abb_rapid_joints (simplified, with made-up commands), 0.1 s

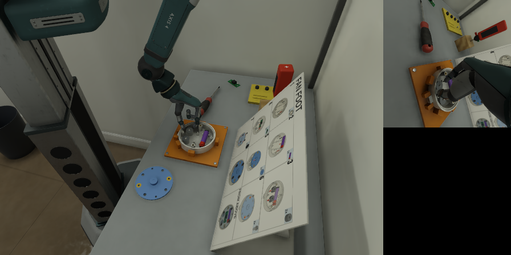R joints 25 81 129 -63 -30, 328 -130 54, -12 -28 -95, 99 -2 -12, 13, tips 15 27 124, 15 67 125, 7 44 63. Torso joints 856. Base. Camera 248 -704 632, 11 69 -71, 98 -21 -5
MoveAbsJ [25.2,80.8,128.7,-63.4,-30.3], v10, fine, tool0;
g_MoveTo 13.3;
Set_thumb [15.2,27.4,124.3];
Set_index [14.9,67.1,125.2];
Set_middle [6.6,44.2,63.5];
Set_torso [856.2];
Set_base [0.0,0.0,0.0];

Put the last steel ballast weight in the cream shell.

MoveAbsJ [20.2,77.0,130.8,-62.0,-28.2], v200, fine, tool0;
g_MoveTo 13.1;
Set_thumb [15.1,27.3,124.1];
Set_index [14.9,67.0,125.2];
Set_middle [6.6,43.3,71.3];
